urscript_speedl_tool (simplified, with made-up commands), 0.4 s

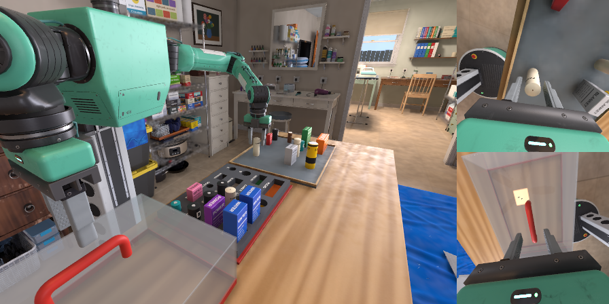R -203 199 226, 0 100 0, -85 0 53, 46. L 123 343 924, 0 100 0, 92 0 -39, 46. Camera 608, 0 39 92, 100 1 0

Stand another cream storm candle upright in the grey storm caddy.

right: speedl(in_tool([0.000, 0.000, 0.000, 0.00, 0.00, 0.00]), a=5)
right: rq_move(148)
left: speedl(in_tool([-0.001, -0.001, 0.001, 0.00, 0.00, 0.00]), a=5)
left: rq_move(196)
